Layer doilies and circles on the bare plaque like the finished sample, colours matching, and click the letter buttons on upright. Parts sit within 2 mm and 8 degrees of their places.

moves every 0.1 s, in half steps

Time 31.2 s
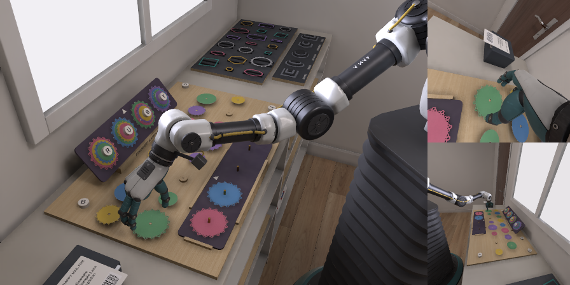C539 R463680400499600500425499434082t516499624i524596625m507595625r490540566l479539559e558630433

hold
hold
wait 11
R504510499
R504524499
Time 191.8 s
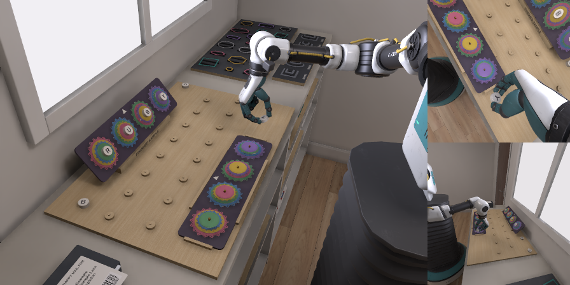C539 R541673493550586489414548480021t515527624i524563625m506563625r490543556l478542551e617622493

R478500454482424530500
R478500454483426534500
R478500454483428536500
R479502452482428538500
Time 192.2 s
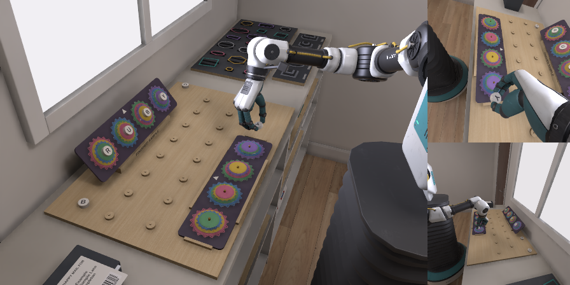C539 R537673486536593499425528440021t515527624i524563625m506563625r490543556l478542551e615625491

R477504452484430540500
R477506450486432544500
R478506454488440543500
R483508463491452535500
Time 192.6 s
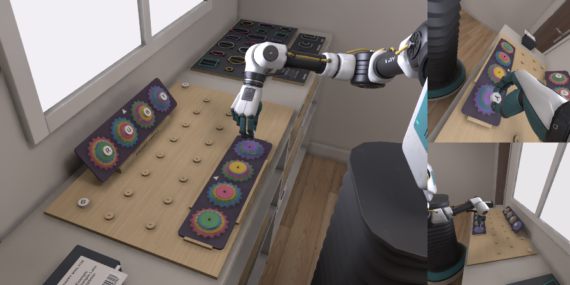C539 R531675476506600499458502409021t515527624i524563625m506563625r490543556l478542551e614629489

R490506474493470523500
R494502487
hold
R500498498500500500500t500514496
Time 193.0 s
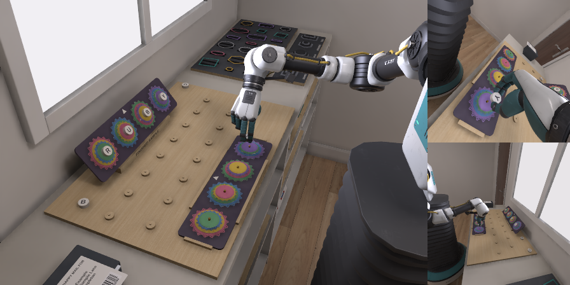C539 R529676474499600497467497406021t515527624i524563625m506563625r490543556l478542551e613631487

hold
R502498498500498500500
R504502501500492500500
R506506501500486500500
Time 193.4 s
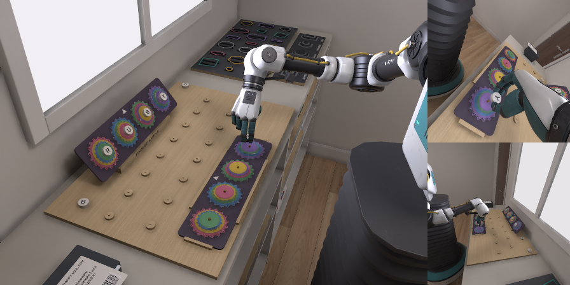C539 R530677474499600497470496405021t514527624i524563625m506563625r490543556l478542551e613631487

R506514501500484500500
R506516501500486500500
R504518501
R504516501502496498500
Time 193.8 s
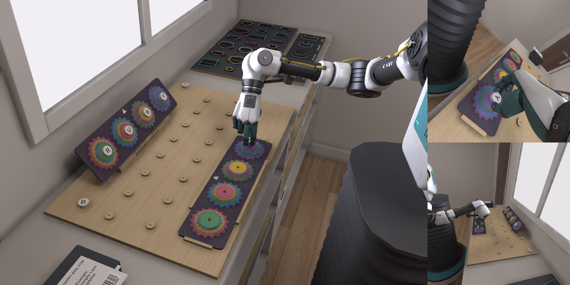C539 R531680475499600496477496403021t514527624i524563625m506563625r490543556l478542551e611634485

R502516498
R500516498
R500514498
R500512498
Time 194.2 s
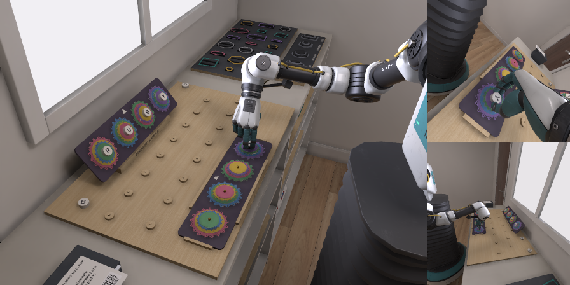C539 R531684475500600497478497403021t514527624i524563625m506563625r490543556l478542551e610636483

R500506498
hold
hold
Rt501508499i500497500m500496499
Rt500501500i500499500m500499500
